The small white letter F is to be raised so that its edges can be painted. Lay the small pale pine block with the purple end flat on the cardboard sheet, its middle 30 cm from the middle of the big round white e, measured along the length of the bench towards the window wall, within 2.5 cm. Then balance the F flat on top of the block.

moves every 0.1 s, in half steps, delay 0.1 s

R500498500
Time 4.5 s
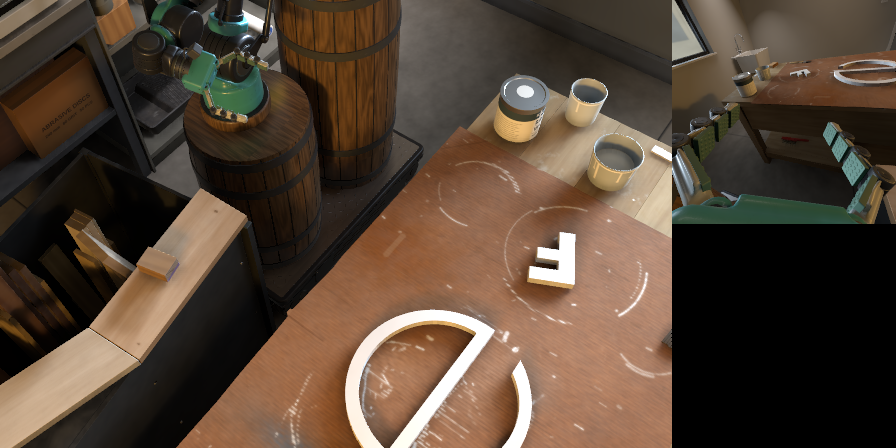C556 R446781525593524471464539415116

R499496492497502499500
R497494478491508499500
R491490461484514497500
R485484446479518495500
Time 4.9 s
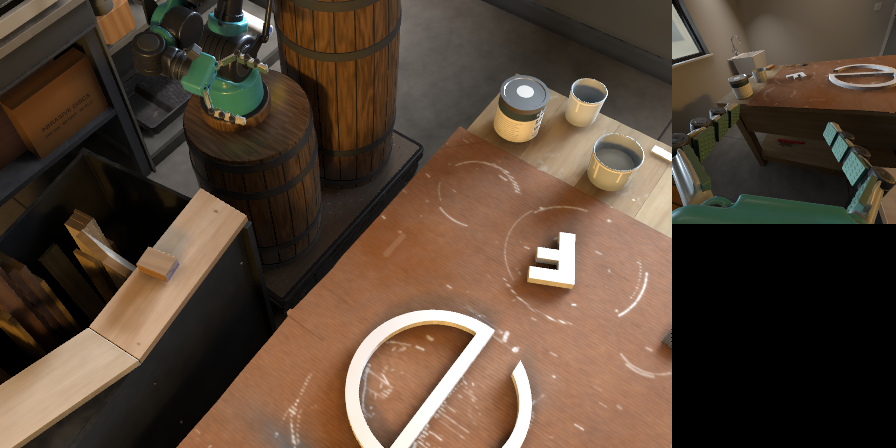C556 R446781521592522466461535415116

R482480436475522494500
R480478435472526493500
R477478440472528493500
R474476443474530492500
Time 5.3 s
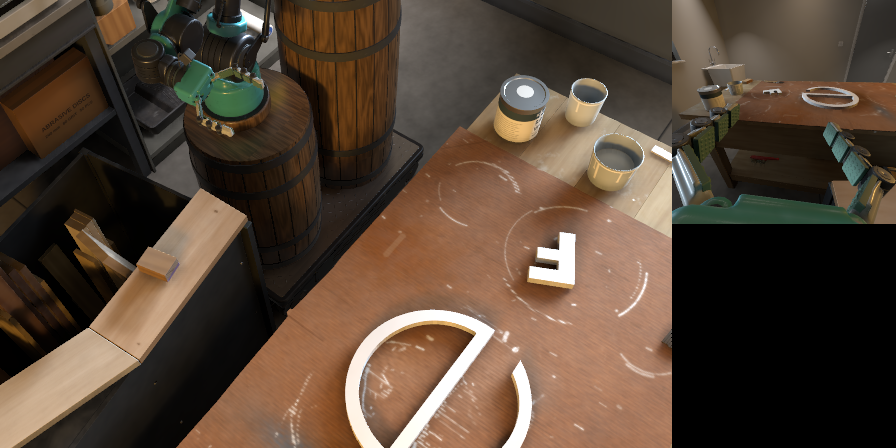C556 R442777508586509449448522417116

R473476446475530494500
R472476448477532493500
R472476448477532493500
R470478451477532493500
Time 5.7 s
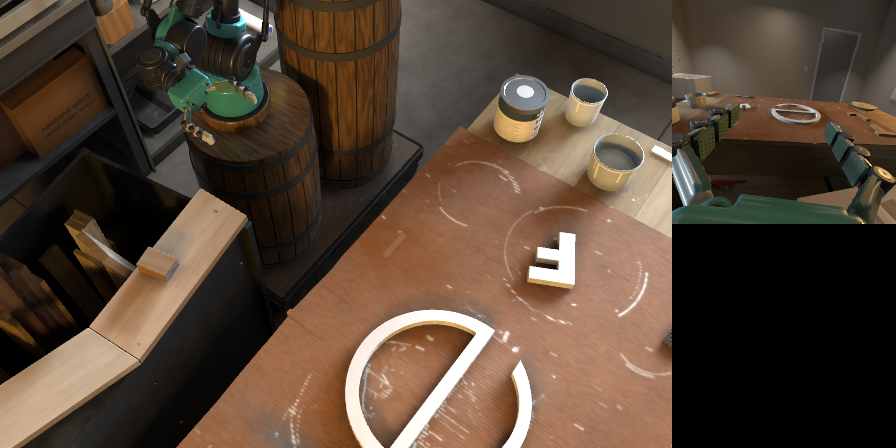C556 R435772495570492429430510429116

R468480452480534492500
R467480452482536491500
R462484452485536493500
R460490451489538493497
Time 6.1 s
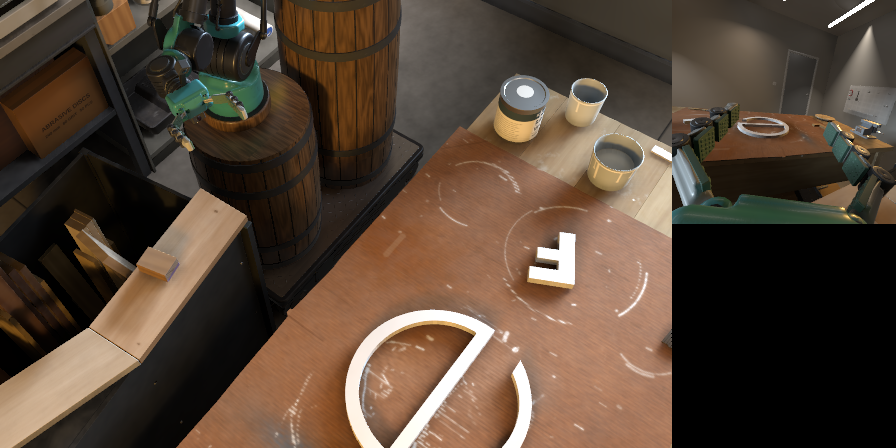C556 R429768485553480418417505445116

R459496449495538493500
R459504449499538492500
R457514449506538494500
R458522451513538494497
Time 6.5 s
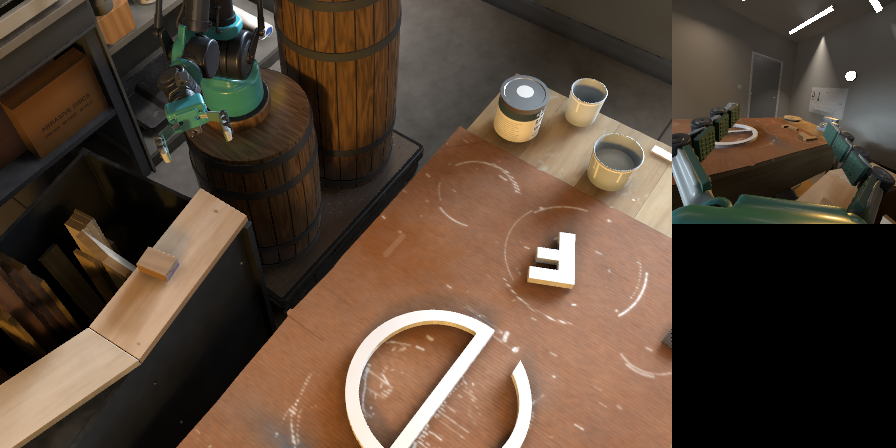C556 R420768474528475407405509470113

R460530452520536495500
R463536456524532496500
R465542459528528496500
R466546463530526496500
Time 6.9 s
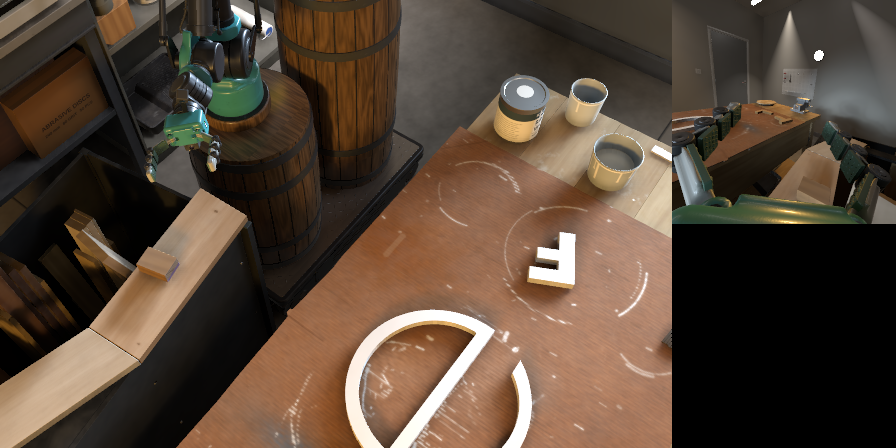C556 R411776464503489401401515495112

R468546469530526496500
R469544473531526498500
R473546478534524499500
R474548481534520499500
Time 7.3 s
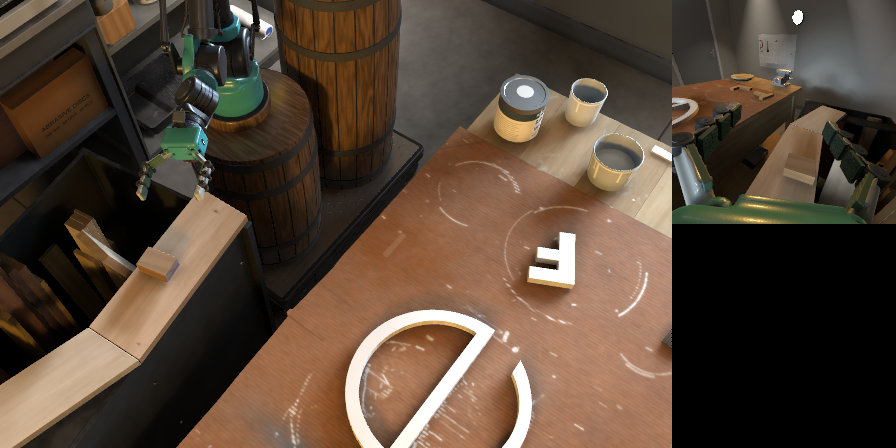C556 R404786457484511402403515517112

R476548487535518496500
R480550492537516496500
R485550494537512498500
R487548498537510498497
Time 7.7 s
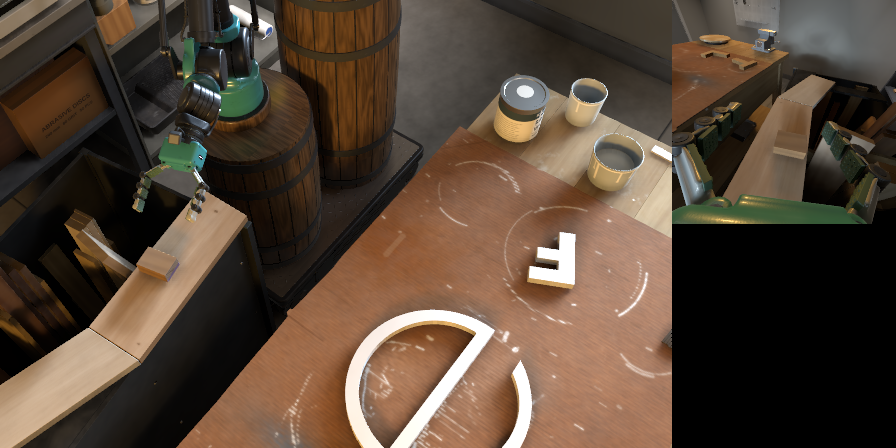C556 R399799454472539412406509534112

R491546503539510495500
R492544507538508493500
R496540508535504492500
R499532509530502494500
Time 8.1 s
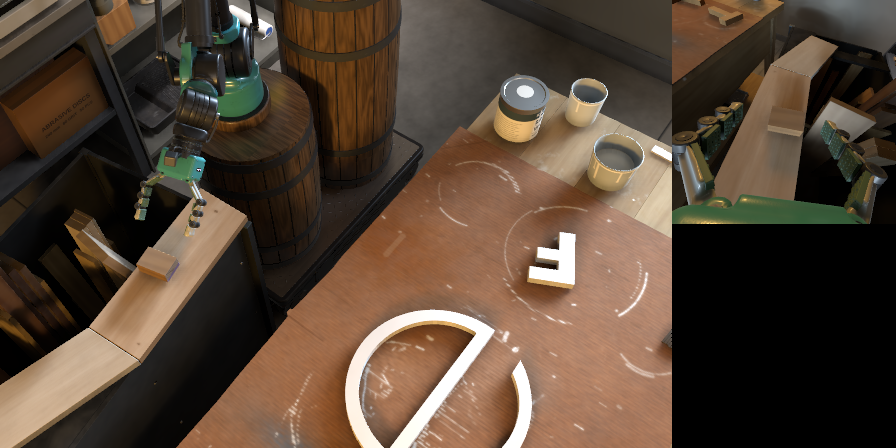C556 R397809455470562427409503540109

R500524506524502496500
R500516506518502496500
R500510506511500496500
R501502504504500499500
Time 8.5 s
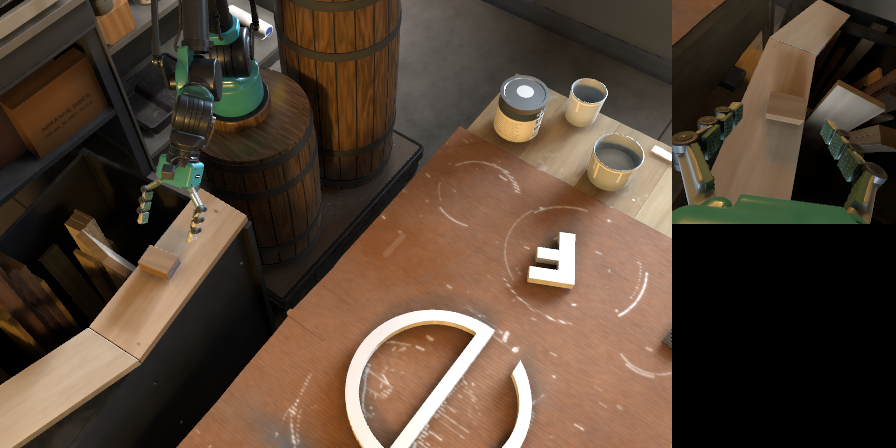C556 R397813456471571436409500541109

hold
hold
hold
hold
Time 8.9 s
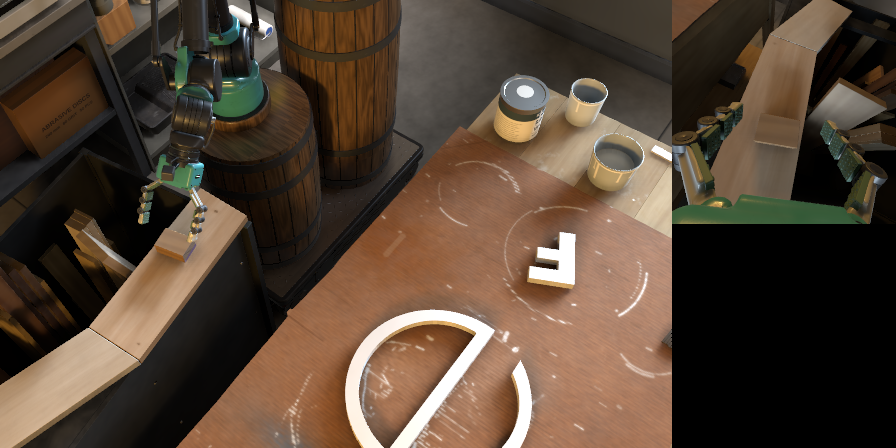C556 R397813456471572437409500541109

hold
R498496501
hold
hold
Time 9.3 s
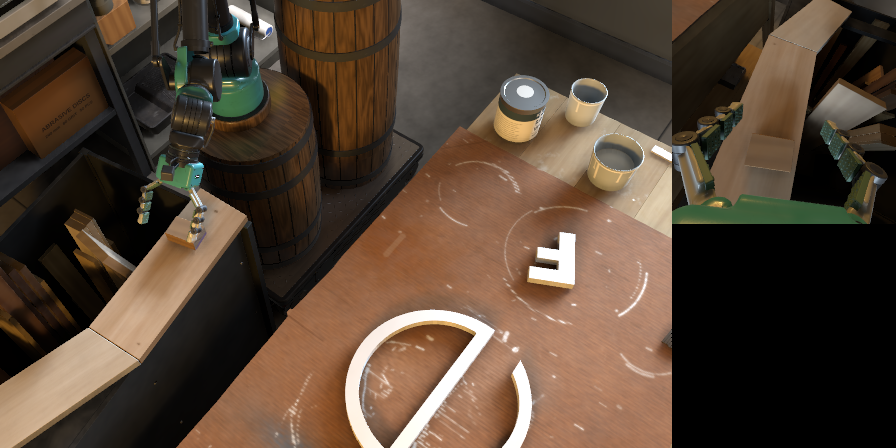C556 R397813456471572437409500542109

R503498503
R508504512502500499500
R516512522
R523522530504500499500
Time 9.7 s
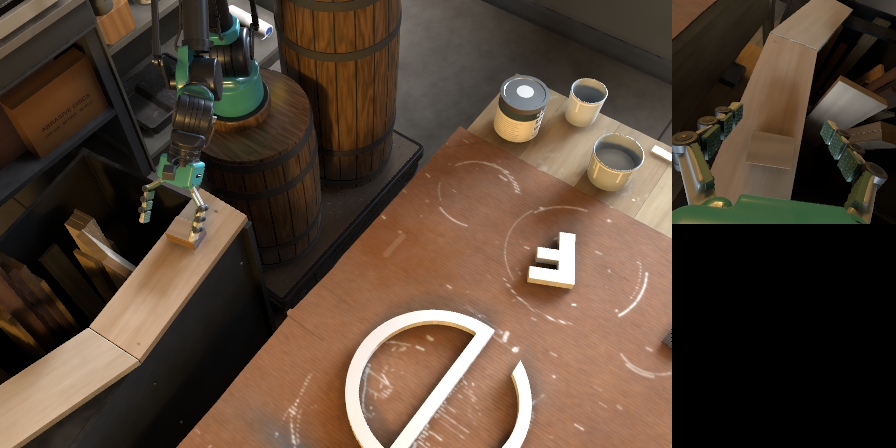C556 R399814458471572437409500542109

R527532535504500499493
R521540531
R512542523501500497490
R507534514
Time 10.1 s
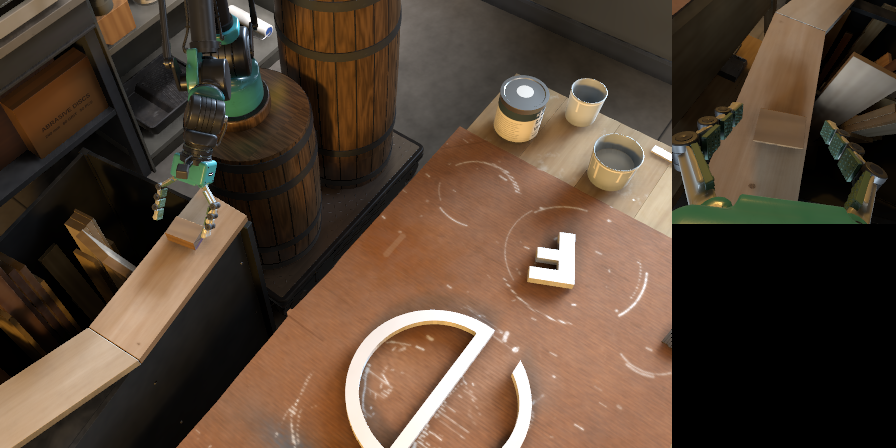C556 R403822464472573438409500542109

R505522509
R502510506
hold
R501498502
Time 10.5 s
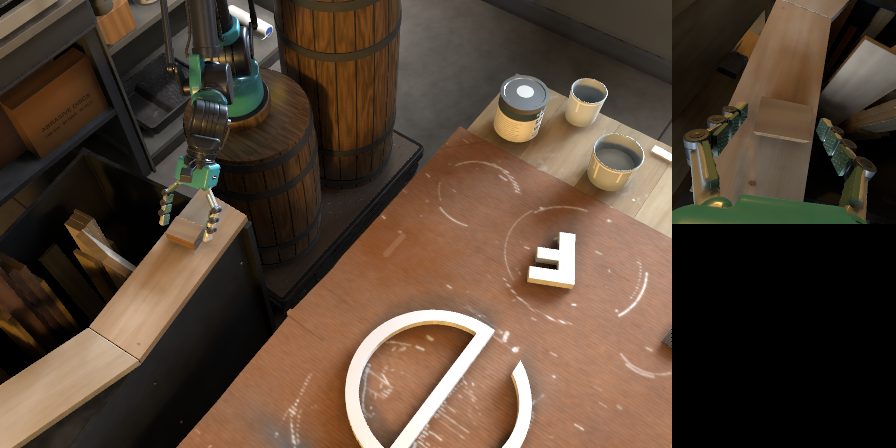C556 R403826465472574439409500542099

R501498502500500500460
R501498502500500500460
R500498500500500500460
R500498500500500500460
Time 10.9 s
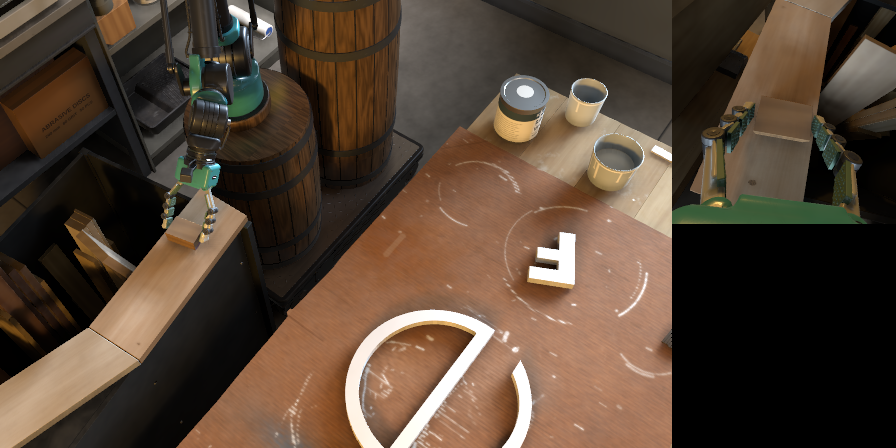C556 R404826465472574439409500542073

R500498500500500500460
R501498502500500500490
R501498502500500500490
R501498502500500500490
hold
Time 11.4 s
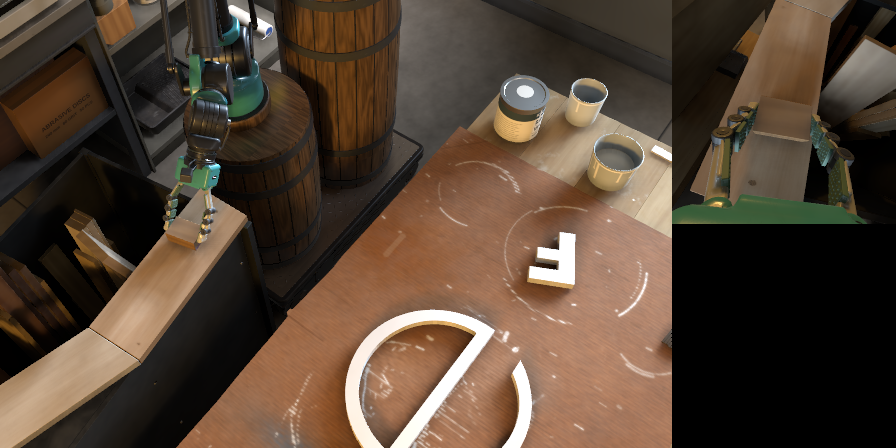C556 R404826465472574439409500542072

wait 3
R502478499
R508456499
R524432496500496500500
R544420491498494501500
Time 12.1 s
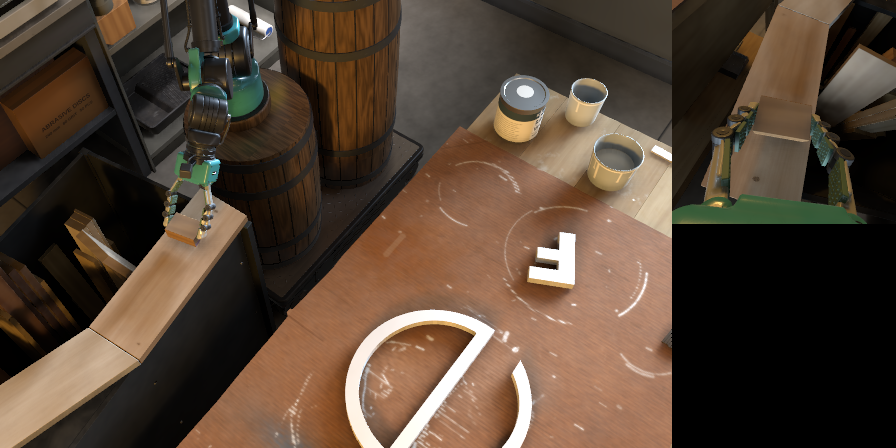C556 R405820465473575439409500541072

R571438484498494501500
R594464478498492501500
R608486475498490501500
R612496474499490498500
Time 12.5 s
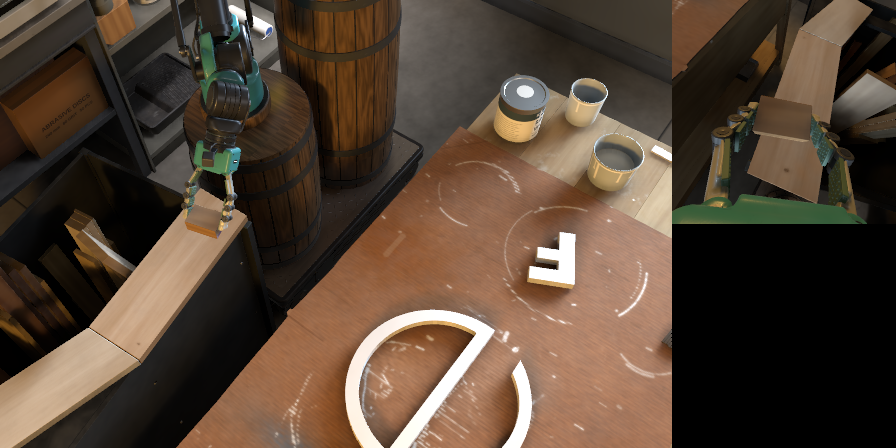C556 R424809461475574437407499536072

R612502474499490498500
R612502474499490498500
R612502476499490498500
R612502476502490499500
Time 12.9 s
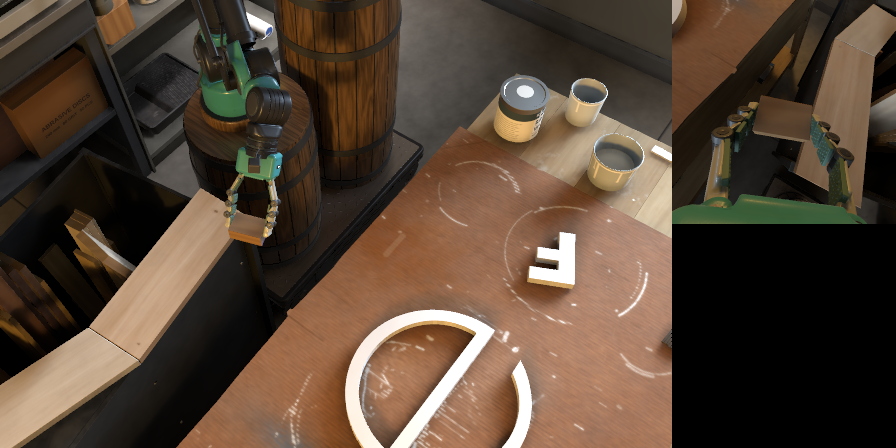C556 R448810455480574436405500530072

R610502475500492500500
R610502475499494498500
R610502477499494498500
R610502477499494498500
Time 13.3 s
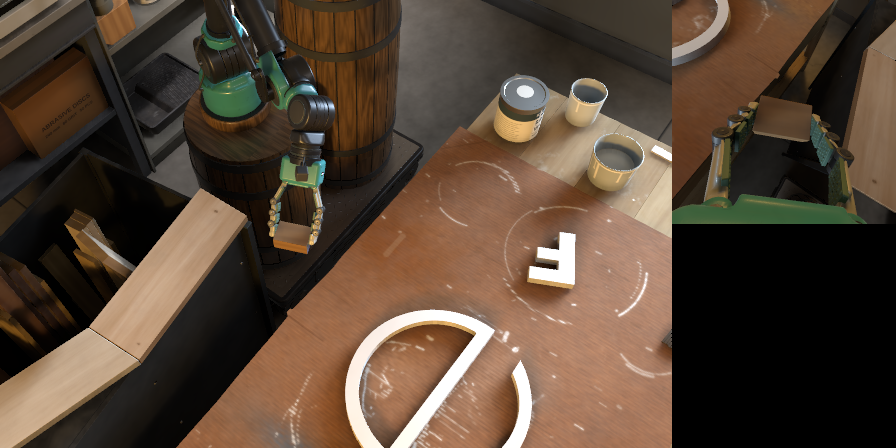C556 R469811450482574435403500526072

R610502477501494497500
R610500477
R609500477
R609500477
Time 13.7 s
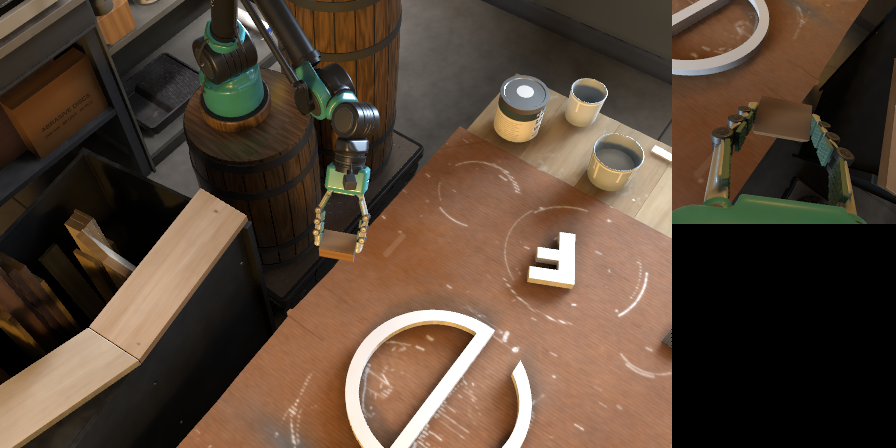C556 R493812445484574435403500523072

R608500475500498500500
R608500475
R609500477497498499500
R609500477
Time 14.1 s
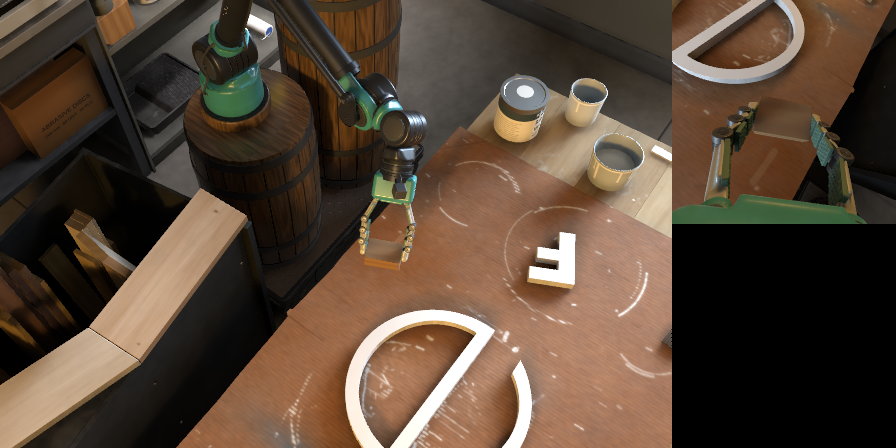C556 R519812439484574435403499523072

R609500477499500498500
R609500477
R609500477499502498500
R609500477
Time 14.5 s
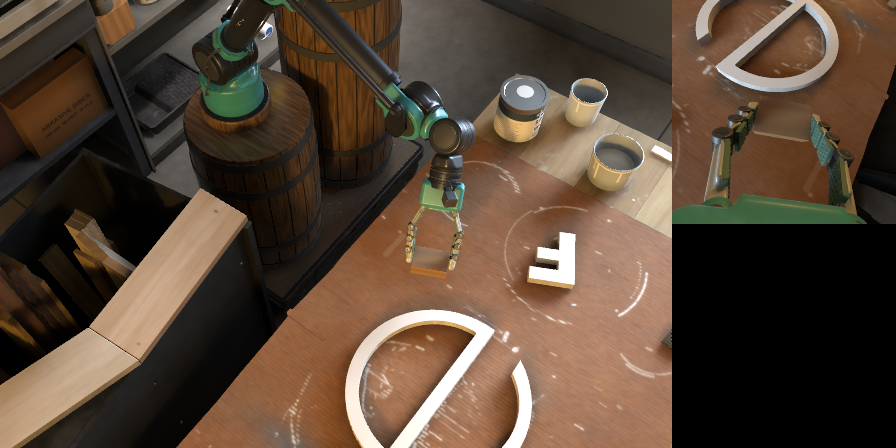C556 R543813434484574435403500524072

R609500477498502501500
R609502477498504501500
R606504476499506498500
R602510477499506498500
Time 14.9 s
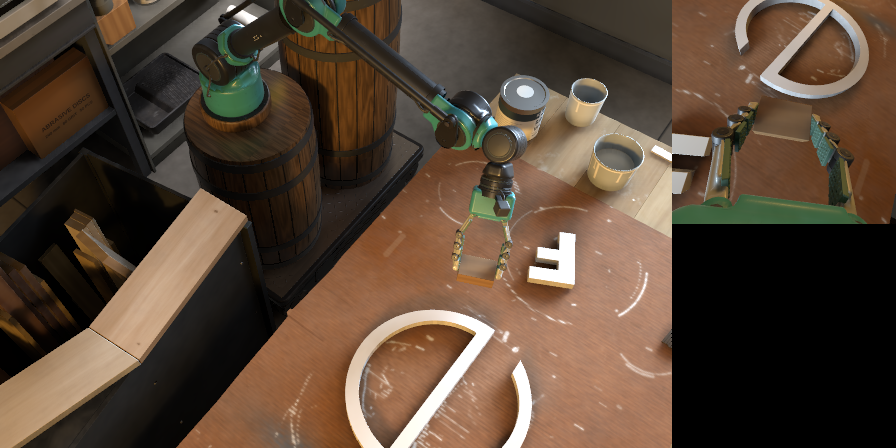C556 R564814429482574436404499527072

R585522481
R565534486497498499500
R540534493
R520526497
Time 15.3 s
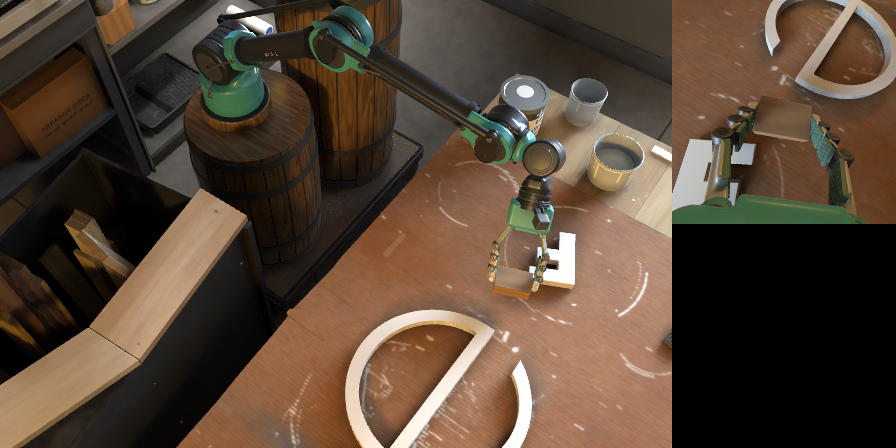C556 R582821425481574436404500528072

R506514500
hold
hold
hold
hold
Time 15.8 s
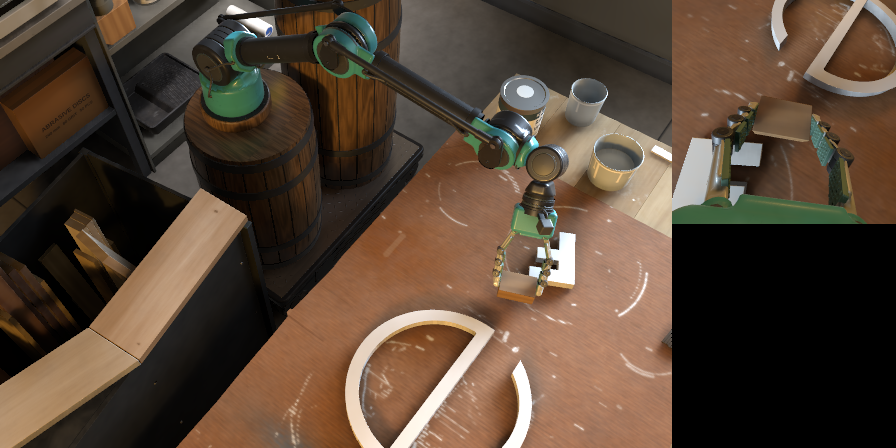C556 R583823425481574436404500528072

hold
hold
R498494501
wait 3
R499498503
R499502504
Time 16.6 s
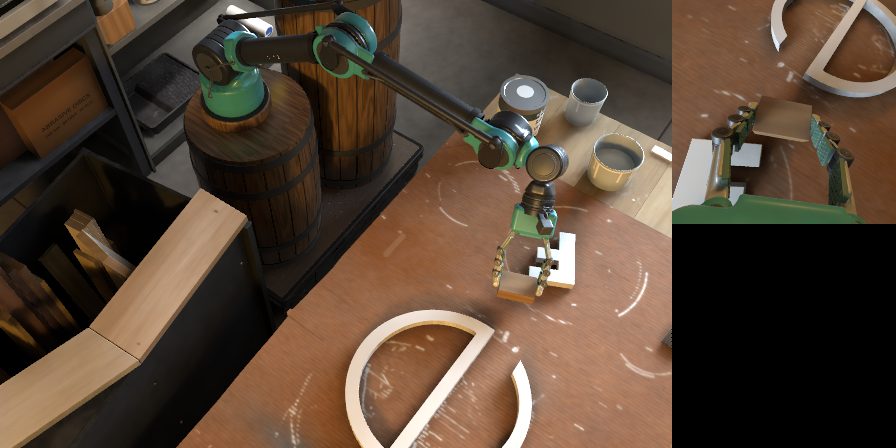C556 R582823425481574436404500528072

R502506506
R501506504
R501506504
R499506504
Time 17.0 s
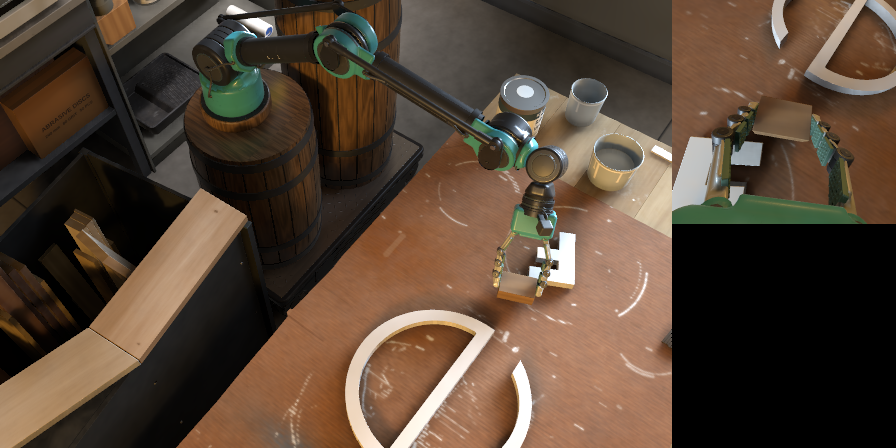C556 R583825425481574435404500528072

R499506504
R499506503
R501506502
R501504502
